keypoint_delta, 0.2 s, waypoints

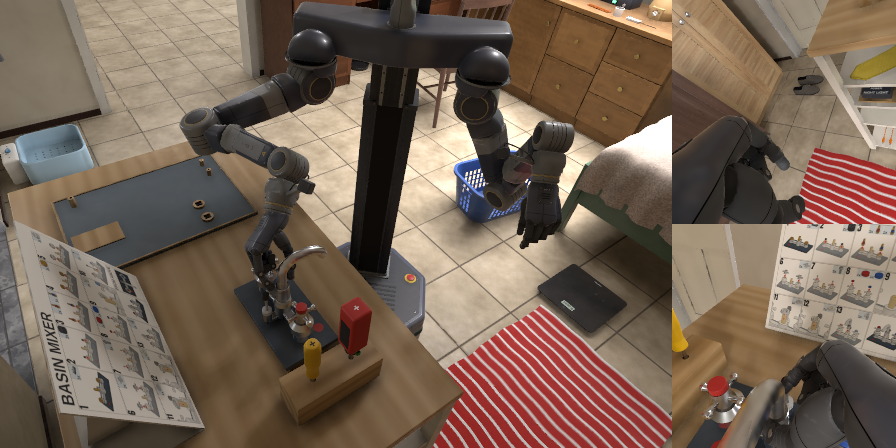R -85 728 584, 35 82 -46, -79 -1 -62, 18, tips 15 24 124, 15 69 125, 7 44 71, -10 41 65, -22 40 58. L 470 737 735, 0 100 0, 15 0 99, 18, tips 15 -24 125, 15 -69 125, 6 -44 74, -10 -40 66, -22 -39 59. Base. Camera 1693, 3 70 72, 100 -4 0

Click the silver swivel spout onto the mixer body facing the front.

R499497501495500498502500503t500500500i500500500m500500502r500499501l501500502 L500500500500500495501500504t500500500i500501500m500501500r500500500l500500500 B500500500
